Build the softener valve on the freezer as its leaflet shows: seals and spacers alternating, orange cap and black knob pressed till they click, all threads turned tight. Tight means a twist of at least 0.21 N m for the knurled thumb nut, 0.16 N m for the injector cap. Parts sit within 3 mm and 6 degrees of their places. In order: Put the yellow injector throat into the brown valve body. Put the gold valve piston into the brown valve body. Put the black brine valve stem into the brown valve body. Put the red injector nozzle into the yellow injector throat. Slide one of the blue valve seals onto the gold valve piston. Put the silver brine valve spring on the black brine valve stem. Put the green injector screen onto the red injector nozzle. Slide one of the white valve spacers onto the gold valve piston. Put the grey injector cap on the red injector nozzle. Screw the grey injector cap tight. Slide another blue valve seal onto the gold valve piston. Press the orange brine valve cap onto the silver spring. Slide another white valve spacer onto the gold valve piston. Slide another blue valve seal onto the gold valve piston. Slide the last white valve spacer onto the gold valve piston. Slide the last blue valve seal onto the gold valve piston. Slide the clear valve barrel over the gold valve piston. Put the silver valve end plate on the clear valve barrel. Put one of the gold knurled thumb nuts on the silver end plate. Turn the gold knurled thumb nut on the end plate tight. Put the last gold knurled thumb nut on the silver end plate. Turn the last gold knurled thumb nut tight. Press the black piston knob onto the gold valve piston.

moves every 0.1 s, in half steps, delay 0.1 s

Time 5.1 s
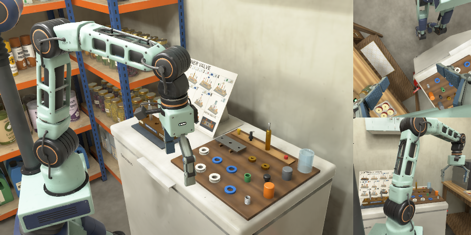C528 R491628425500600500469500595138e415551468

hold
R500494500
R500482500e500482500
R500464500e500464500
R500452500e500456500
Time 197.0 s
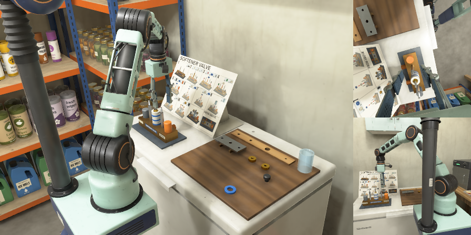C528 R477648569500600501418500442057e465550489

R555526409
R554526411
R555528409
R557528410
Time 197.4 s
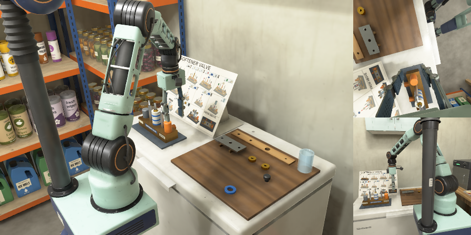C528 R488654549500600501418500442057e468543476

R557526410e501484461
R555526409
R553526412
R555528412
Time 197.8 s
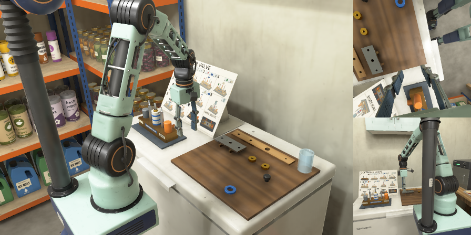C528 R501661529500600500418500442057e469539467

R557528410
R555528409
R554526411
R555528409
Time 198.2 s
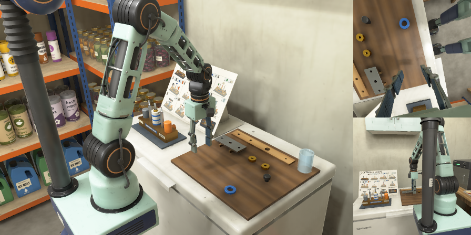C528 R513667509500600500418500442057e471538460

R554528411
R555528409
R555528412
R549528417
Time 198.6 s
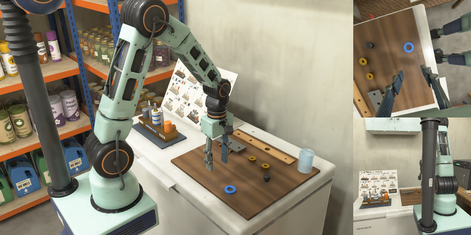C528 R525673489500600500418500442057e477538454

R540530433
R527530455
R515522476
R506510492
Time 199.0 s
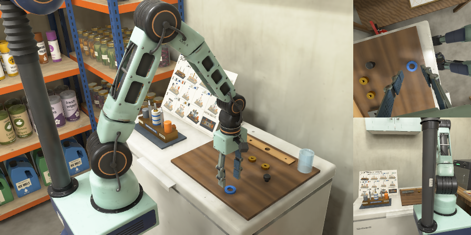C528 R532680476500600500418500442057e484541451

hold
hold
hold
hold
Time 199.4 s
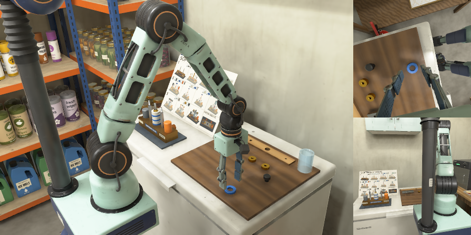C528 R533680475500600500418500442057e485541451

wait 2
R500514500
R500528500
R500534500
R500528500
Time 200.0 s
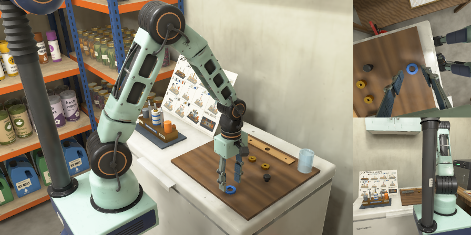C528 R533683475500600500418500442057e487542452

R500516500
hold
hold
hold
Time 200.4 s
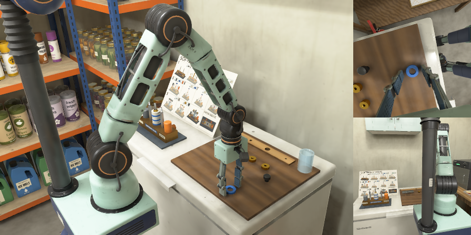C528 R533687475500600500418500442057e490544453

R500500500500500500460
R500500500500500500460
R500500500500500500460
R500500500500500500460
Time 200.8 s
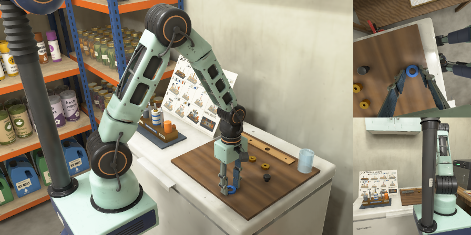C528 R533687475500600500418500442039e490544453

R500500500500500500490
R500500500500500500490
R500490500500500500490
R499472502
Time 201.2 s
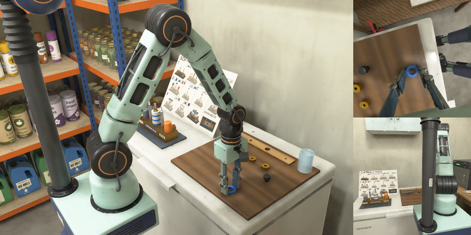C528 R533687475500600500418500442038e490544453

R490456515
R477446540
R462448561
R453460577
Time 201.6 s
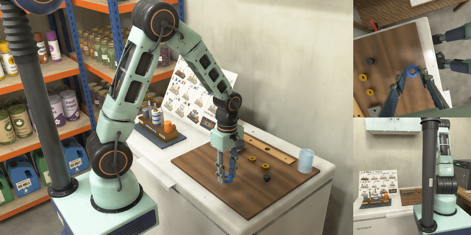C528 R529677481501600500418500443038e483540452

R451470583
R449472586
R446472587
R447472588
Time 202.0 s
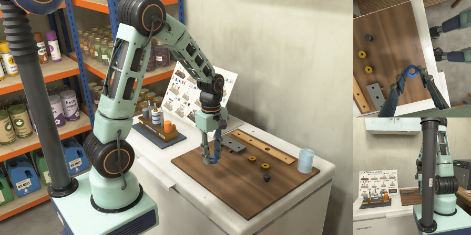C528 R518670500501600499418500442038e475538456

R449472586
R450474584
R447474585
R447472585
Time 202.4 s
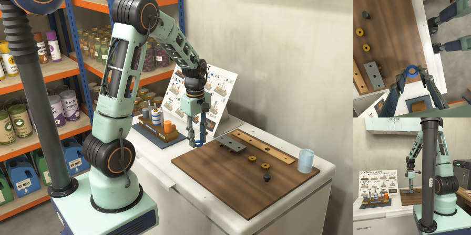C528 R507664519500600499418500443038e471538461

R449472586
R449474586
R450474584
R449472586
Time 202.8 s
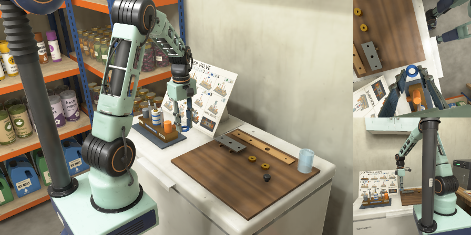C528 R495657538500600499418500443038e469540468

R447472588e488516545
R449474586e485520548
R447474585
R447472585
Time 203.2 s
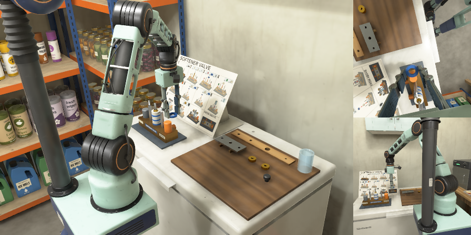C528 R484651557500600499418500442038e466544479

R449472586
R449474586
R451482583
R452492578
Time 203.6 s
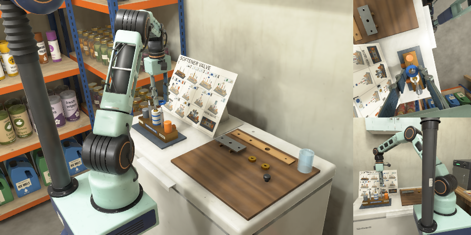C528 R472645576500600499418500442038e464552491

R463510562
R480526535
R494526513
R498512503
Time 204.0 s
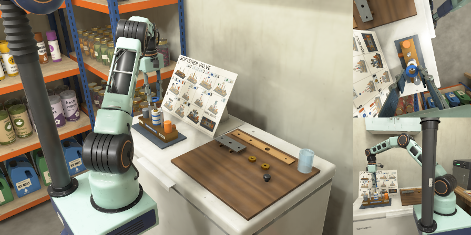C528 R466648587500600499418500442038e461561502

hold
hold
hold
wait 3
R501516498
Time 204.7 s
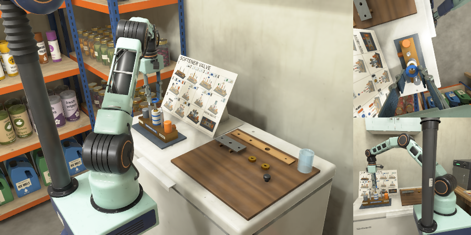C528 R466649587500600500418500442038e461561502

R501532498
R500540500
R500540500
R500532500
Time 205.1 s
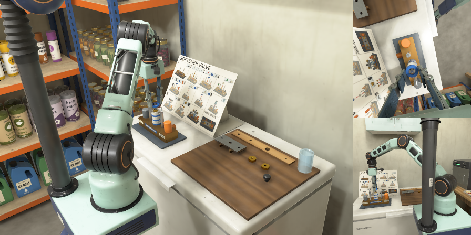C528 R466656587500600500418500442038e462562503

R500518500
R501514498
R500512500
hold
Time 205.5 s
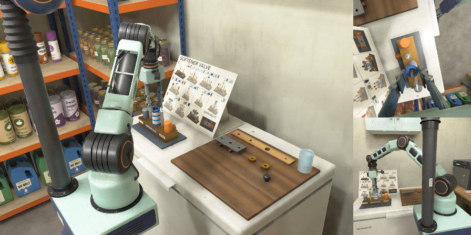C528 R466660587500600500418500442038e462564504

R500502500
hold
hold
R500500500500500500529
hold
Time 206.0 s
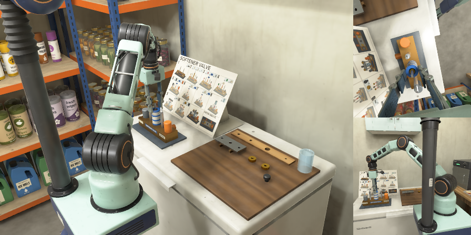C528 R466661587500600500418500442039e462564504

hold
hold
hold
hold
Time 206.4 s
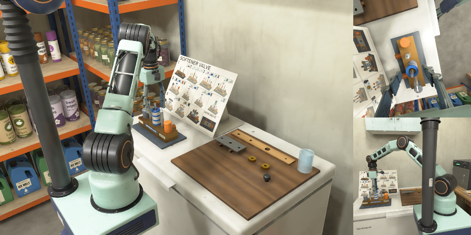C528 R466661587500600500418500442068e462564504

R500490500
R500472500
R501446498
R504422498
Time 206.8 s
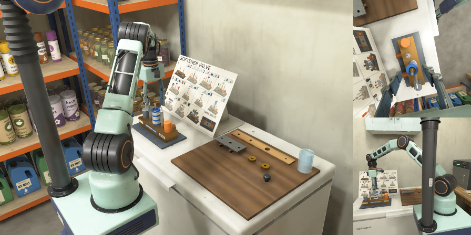C528 R466656587500600500418500442068e462563503

R521420488
R552444468
R578476452
R588498445
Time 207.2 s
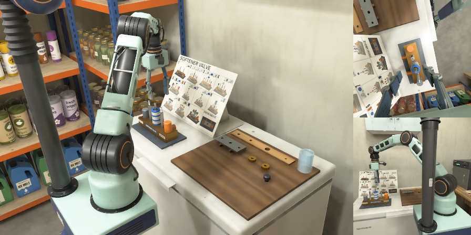C528 R474642582500600500418500442068e463558498

R588510445
R588514445
R588514445
R588512445
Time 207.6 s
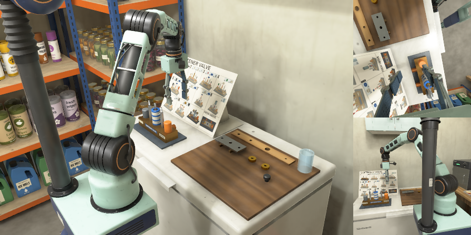C528 R493644570500600500418500442068e471552489

R591512444
R589512443
R588514445
R588514445
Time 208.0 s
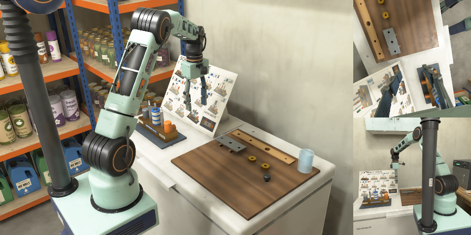C528 R513647557500600500418500442068e478550482

R589514443
R588512445
R588512445
R590512446
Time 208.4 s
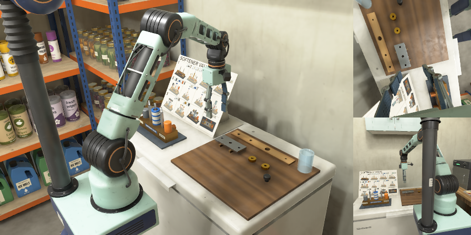C528 R532650545500600500418500442068e485551477

R588512445
R589514443
R588514445
R587514447
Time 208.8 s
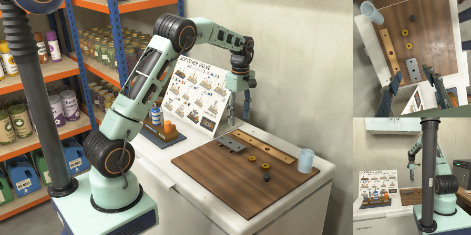C528 R552653532500600500418500442068e494554473

R591512444
R589512443
R589514443
R588514445
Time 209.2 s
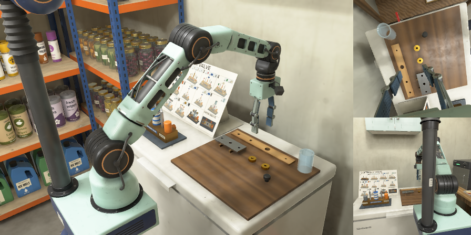C528 R572656520500600500418499442068e504561469

R590514446
R588514445
R585514445
R583516449
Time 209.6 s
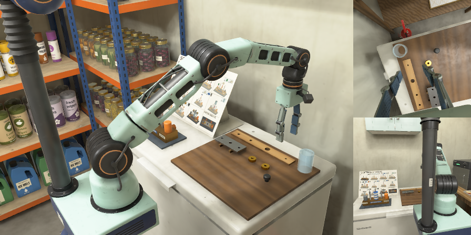C528 R591659507499600500418499442068e515572466

R566520459
R544524472
R524518487
R510508497
